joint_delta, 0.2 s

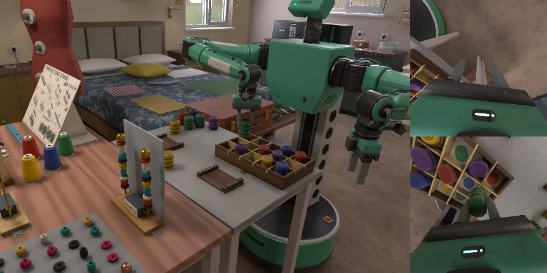R joints 98 17 -97 110 96 -83 43, 463 20 141, -1 0 -100, 75 -66 0, 36. L joints 91 82 -89 109 91 -92 -19, 486 496 150, 0 0 -100, 72 69 0, 63. Torso joints 545. Base. Camera 1320 802 591, -58 -70 -41, -78 63 4

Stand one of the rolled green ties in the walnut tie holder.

R495422508445502500523499 L500500500500500501500500 B500500500
